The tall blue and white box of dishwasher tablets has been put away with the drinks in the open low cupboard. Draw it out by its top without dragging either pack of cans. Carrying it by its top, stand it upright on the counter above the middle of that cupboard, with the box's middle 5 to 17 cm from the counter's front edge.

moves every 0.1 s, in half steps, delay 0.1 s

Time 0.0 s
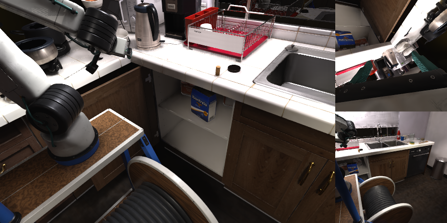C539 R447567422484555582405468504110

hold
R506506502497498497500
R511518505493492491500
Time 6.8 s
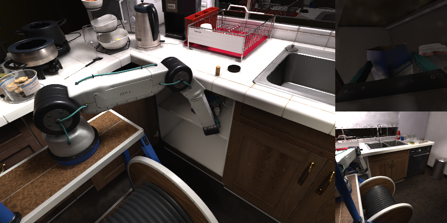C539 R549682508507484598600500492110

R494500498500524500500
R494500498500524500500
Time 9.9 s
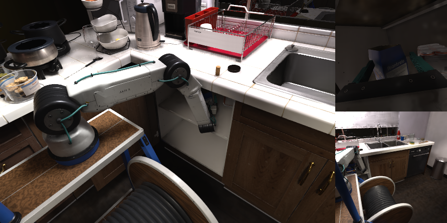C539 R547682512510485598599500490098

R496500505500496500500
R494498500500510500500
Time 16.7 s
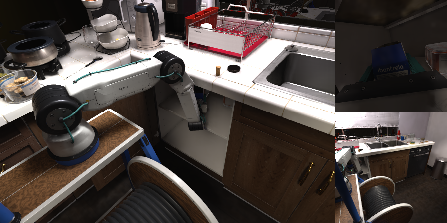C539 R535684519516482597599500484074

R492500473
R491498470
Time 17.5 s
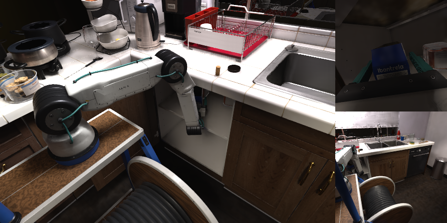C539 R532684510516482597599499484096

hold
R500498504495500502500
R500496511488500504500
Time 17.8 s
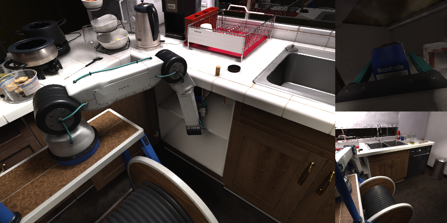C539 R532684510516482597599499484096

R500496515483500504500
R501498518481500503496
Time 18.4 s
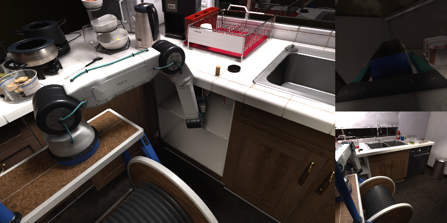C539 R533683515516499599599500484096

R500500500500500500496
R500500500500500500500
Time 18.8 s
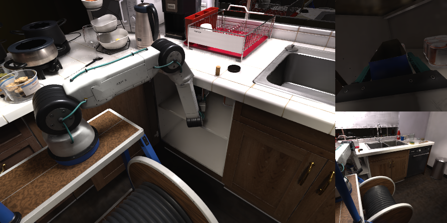C539 R533683515516500599599500484088

R500500500500500500496
hold
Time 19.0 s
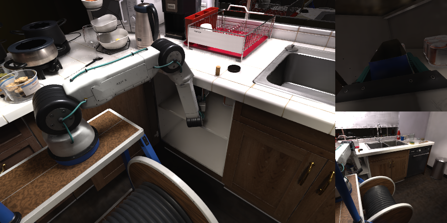C539 R533683515516500599599500484084

R500500500500500500496
hold
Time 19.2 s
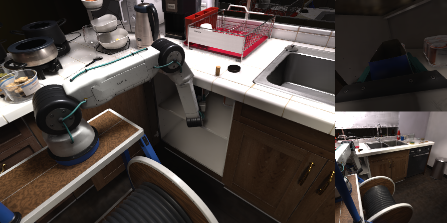C539 R533683515516500599599501484080

R498500499500500500496
hold
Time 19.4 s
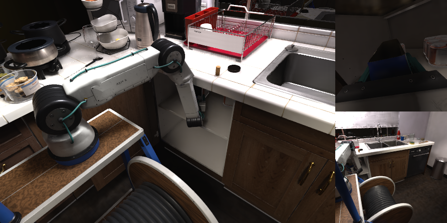C539 R533683515516500599599500484076

R499498497500500500496
R497490492
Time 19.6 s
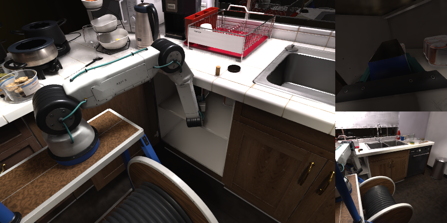C539 R533683515516500599599500484074

R491480485
R483474473
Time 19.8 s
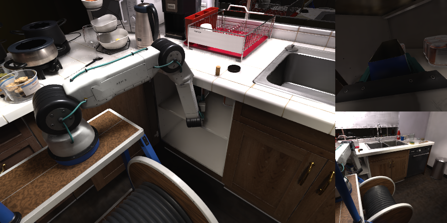C539 R532682514516500599599500484073

R474474459
R466476442
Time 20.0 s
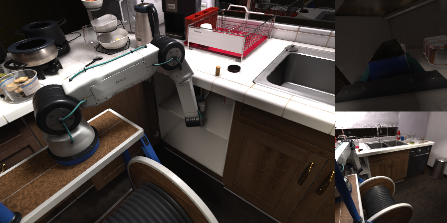C539 R530680512516501599599500484073

R460472431
R453468422
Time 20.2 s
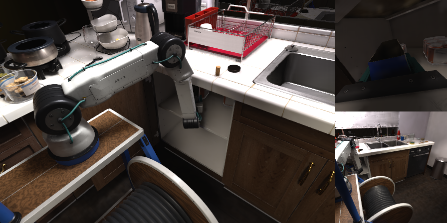C539 R527678505516501599599501484073

R449462416
R445458414
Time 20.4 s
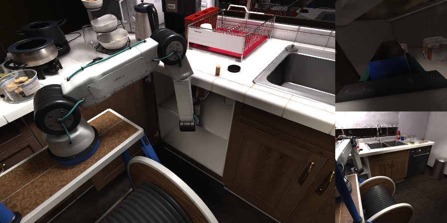C539 R521675497516501599599501484073

R446456412
R448454411
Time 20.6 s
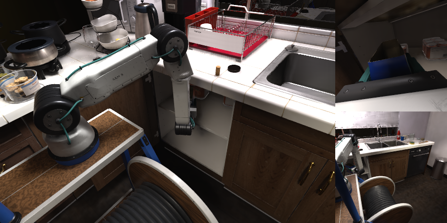C539 R515671487516501599599500484073

R449452414
R449448416
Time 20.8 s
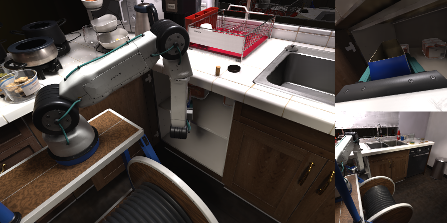C539 R510666478516502599599501484073

R452442417
R458434419
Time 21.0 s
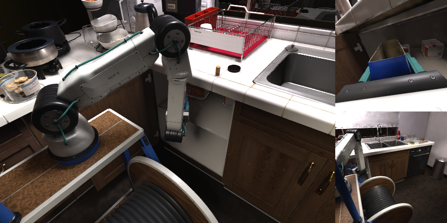C539 R505662471516501599599501484073

R462424425
R470412437503498497500
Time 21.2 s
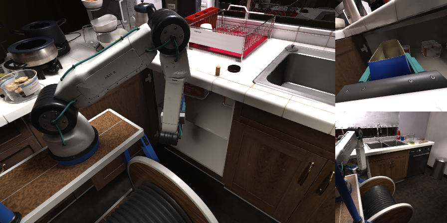C539 R499654459516502599599501484073

R479404448
R487396460503498499500
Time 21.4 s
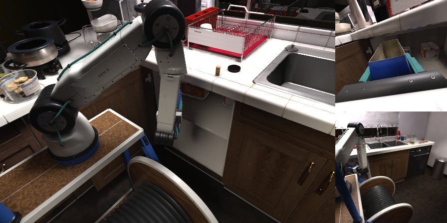C539 R495645452515501599599500485073

R493390469
R500388478503498499500
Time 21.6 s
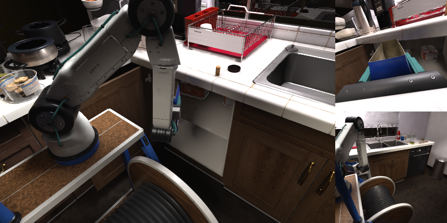C539 R494634447515502599599500485073

R504386486505498498500
R506386492
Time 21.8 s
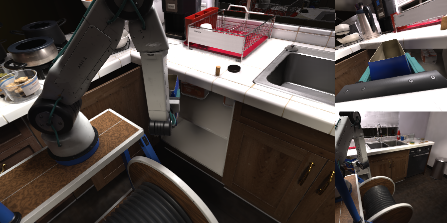C539 R493623445514502599599501486073

R505386498
R506386507
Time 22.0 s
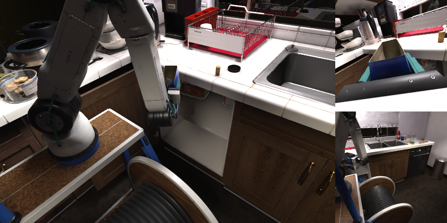C539 R494610444513501599599500487073

R505386513503502499500
R507392525503506499500
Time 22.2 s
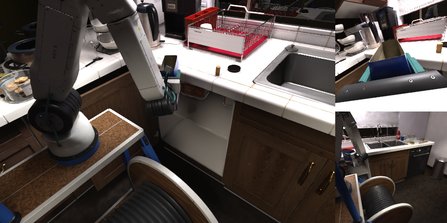C539 R495598444513501599599500487073

R510396539503510499500
R518412560503514499500
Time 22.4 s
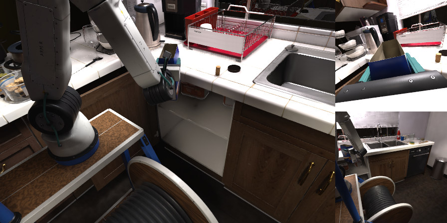C539 R495586447515501599599500485073

R525428575503516499500
R534454590503518499500
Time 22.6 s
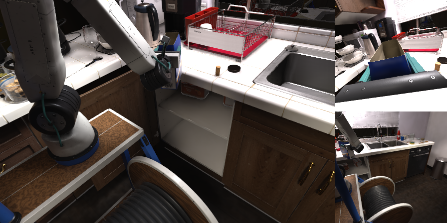C539 R497576453521501598598500479073

R542474596502520501500
R548494598502520501500
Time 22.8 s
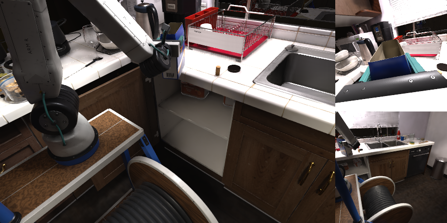C539 R501571463527500596596499473073

R548502598500520500500
R550508597500520500500
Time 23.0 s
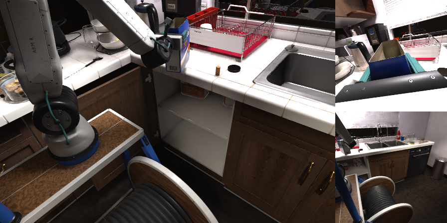C539 R506570474535500594594500465073

R550508593500518500500
R546510582500514500500
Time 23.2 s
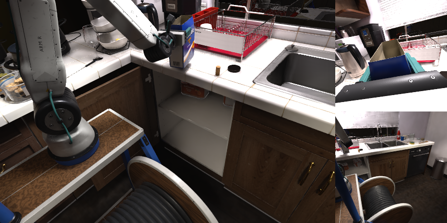C539 R511570485542500591591499458073

R537508567500512500500
R531510550500508500500
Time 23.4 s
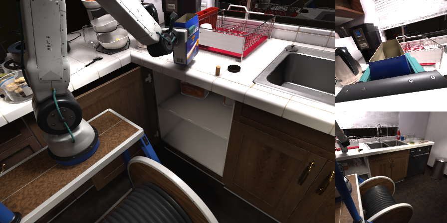C539 R515571492547500589589499453073

R526514537502506501500
R517520522
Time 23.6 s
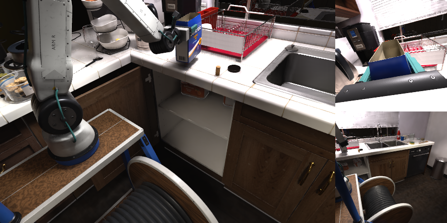C539 R520572500551500586586500449073

R507520509
R502512501
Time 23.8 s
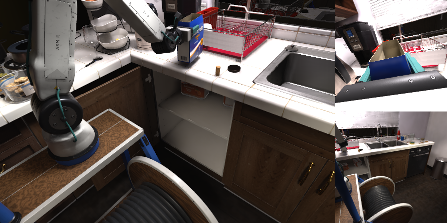C539 R522575503552500585585500448073

hold
hold
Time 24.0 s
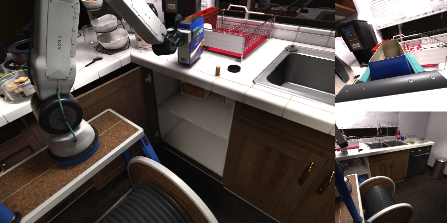C539 R522576503552500586586500448073

hold
R500508500
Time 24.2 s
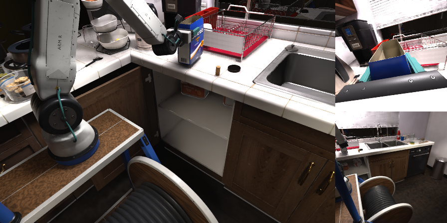C539 R522577503552500586586500448073

R500518500
R500518500
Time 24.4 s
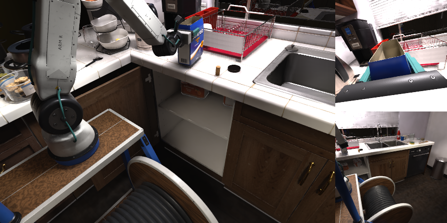C539 R522577503552500586586500448073

R498512499
R500512500
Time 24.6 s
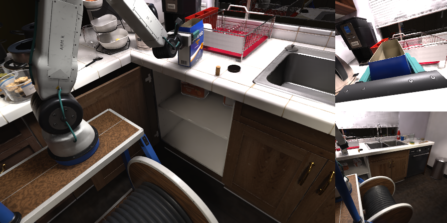C539 R522580503552500586586500448073

R501510498
hold
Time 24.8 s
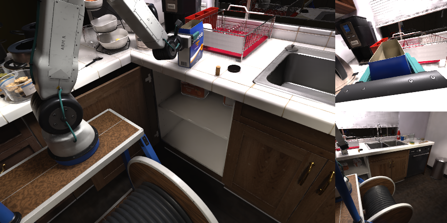C539 R522582503552500586586500448073

R500502500500500500500
R500502500
hold
R500504500497500501537
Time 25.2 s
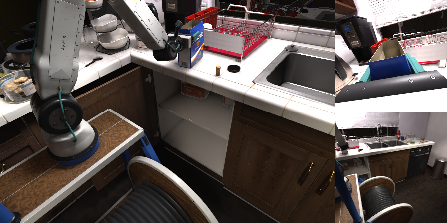C539 R522582503552499586586500448073

hold
hold
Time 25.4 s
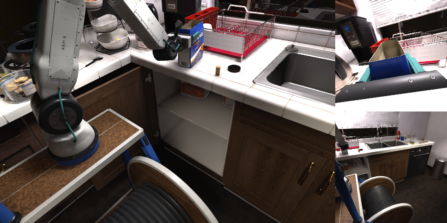C539 R522582503552499586586500448075

R500502500500500500500
R499500497
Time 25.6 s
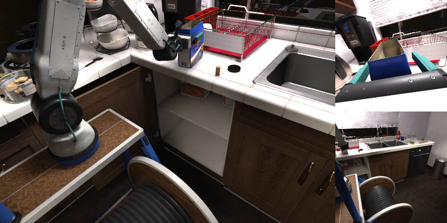C539 R522582503552500586586500448110

R491496485
R481490468497500501500
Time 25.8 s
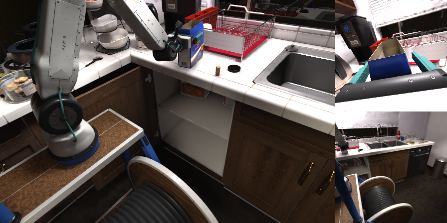C539 R522582502552500586586500448110

R473486452494500504500
R465484440491500505500
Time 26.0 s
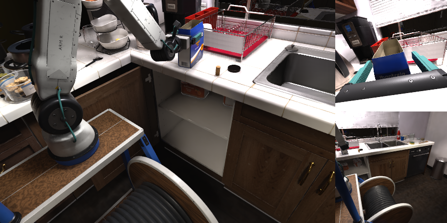C539 R519581498552501586586500448110

R459478433486500507500
R458476430485500509500
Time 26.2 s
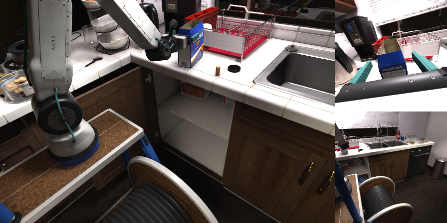C539 R515579491552506585586500448110

R459474433488500508500
R465476440489500506500
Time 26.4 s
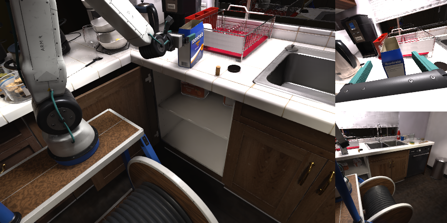C539 R510576483551512585586500448110

R472478453492500503500
R481484468
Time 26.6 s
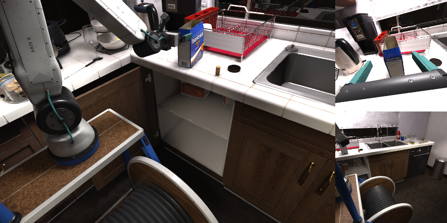C539 R506574477551516584586500448110

R489492485499500502500
hold
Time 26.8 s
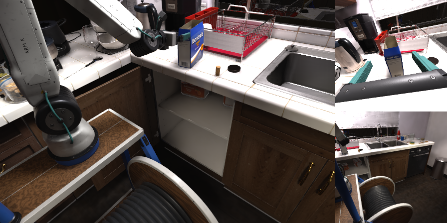C539 R504572474551517584586500448110

hold
R502500501
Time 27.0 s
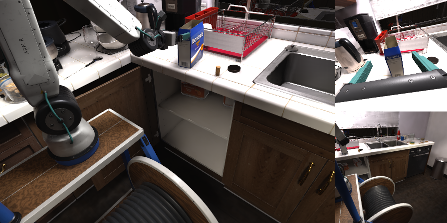C539 R504572474551517584586500448110

hold
hold
